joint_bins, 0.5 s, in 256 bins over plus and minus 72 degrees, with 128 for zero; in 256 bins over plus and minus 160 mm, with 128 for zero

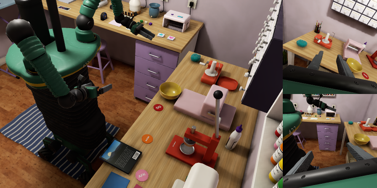R joints 44 40 24 118 46 70 16, 393 -110 1080, -7 92 -40, 96 17 24, 110. L joints 78 29 6 141 111 66 17, 392 484 1097, 95 11 -31, 16 -98 14, 44. Torso joints 724. Base. Camera 992 -815 1868, -33 66 -68, 87 49 5

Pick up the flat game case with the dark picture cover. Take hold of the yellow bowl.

141 123 129 145 147 97 94 255 106 122 138 128 153 100 134 103 128 128 128 128
